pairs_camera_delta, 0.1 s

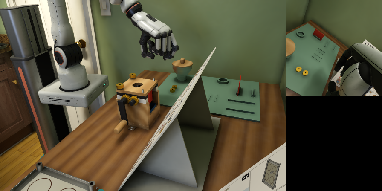R 62 -142 879, 7 88 46, 91 14 -39, 20, tips 24 38 154, 24 95 156, 9 62 105, -14 57 94, -30 55 84. Base. Camera 463, -6 -89 -46

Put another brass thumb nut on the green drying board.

position x=-40 y=+17 z=-28 rotation rx=+0.1 ry=-0.2 rz=+0.5 grip=+1 index index_x=+0 index_y=+0 index_z=+0 middle middle_x=+0 middle_y=-1 middle_z=-1 ring ring_x=+0 ring_y=+0 ring_z=+0 little little_x=+0 little_y=+0 little_z=+0 | base forward=+0 left=+0 turn_left=+0.0
